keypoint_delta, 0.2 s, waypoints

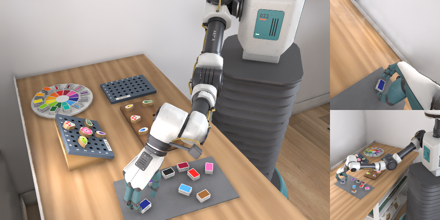R -46 664 523, 0 100 0, -70 0 -72, 41, tips 15 19 124, 24 75 125, 6 75 125, -10 40 66, -22 38 59. Base. Camera 703, 1 58 81, 100 -1 0

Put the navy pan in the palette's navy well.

R498510500503500503497500497t500500500i500500500m500500500r500499499l500500500 B500500500
